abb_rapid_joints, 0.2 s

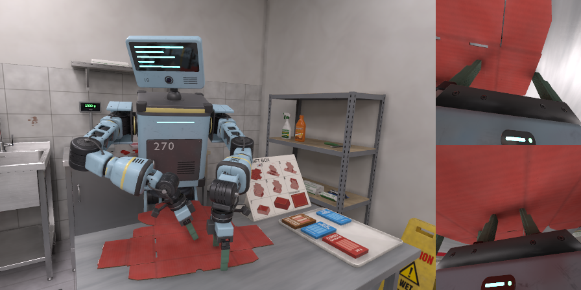R joints 92 20 -102 90 88 -49 -25, 450 22 18, -2 44 -90, -100 -5 0, 48. L joints 92 3 -95 40 87 -78 -58, 598 80 16, -5 -1 -100, 100 -8 -5, 110. Torso joints 481. Base. Camera 1286 -147 480, -94 29 -16, 29 96 3
T_ROB_R: MoveAbsJ [92.1,20.2,-102.4,90.1,87.6,-49.3,-24.9], vmax, fine, tool0;
T_ROB_R: g_MoveTo 48.2;
T_ROB_L: MoveAbsJ [92.0,3.3,-94.6,39.8,87.4,-77.9,-57.6], vmax, fine, tool0;
T_ROB_L: g_MoveTo 110.0;
Set_torso [481.4];
Set_base [0.0,0.0,0.0];

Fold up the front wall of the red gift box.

T_ROB_R: MoveAbsJ [91.1,19.3,-103.2,88.6,86.6,-48.8,-25.1], vmax, fine, tool0;
T_ROB_R: g_MoveTo 49.6;
T_ROB_L: MoveAbsJ [91.5,6.0,-91.8,41.6,89.8,-77.6,-59.8], vmax, fine, tool0;
Set_torso [480.2];
